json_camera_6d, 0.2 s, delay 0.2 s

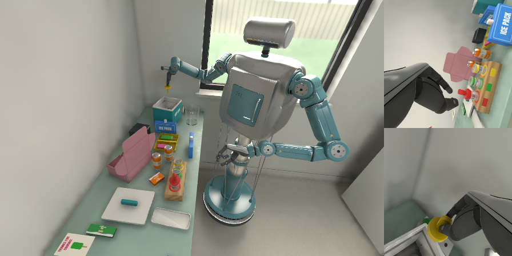R -196 -361 1435, -25 81 53, -15 -57 80, 0, tips 15 35 124, 17 56 125, 7 44 63. L 142 166 875, -66 74 14, 73 68 -8, 6, tips 15 -32 124, 16 -62 125, 6 -44 74. Base. Camera 837, 4 -82 -57
{"right": {"position": [-0.196, -0.361, 1.435], "rotation": [-0.958, -0.117, -0.263, -0.151, -0.574, 0.805], "gripper": 0.000, "thumb": [0.015, 0.035, 0.124], "index": [0.017, 0.056, 0.125], "middle": [0.007, 0.044, 0.063]}, "left": {"position": [0.142, 0.166, 0.875], "rotation": [0.152, -0.050, 0.987, 0.733, 0.676, -0.078], "gripper": 0.006, "thumb": [0.015, -0.032, 0.124], "index": [0.016, -0.062, 0.125], "middle": [0.006, -0.044, 0.074]}, "base": [0.000, 0.000, 0.000]}

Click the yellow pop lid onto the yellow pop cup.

{"right": {"position": [-0.223, -0.305, 1.350], "rotation": [-0.873, 0.039, -0.487, -0.432, -0.528, 0.732], "gripper": 0.000, "thumb": [0.018, 0.062, 0.112], "index": [0.021, 0.029, 0.112], "middle": [0.007, 0.045, 0.063]}, "left": {"position": [0.142, 0.166, 0.875], "rotation": [0.152, -0.050, 0.987, 0.732, 0.676, -0.078], "gripper": 0.007, "thumb": [0.015, -0.031, 0.125], "index": [0.016, -0.062, 0.125], "middle": [0.006, -0.043, 0.074]}, "base": [0.000, 0.000, 0.000]}
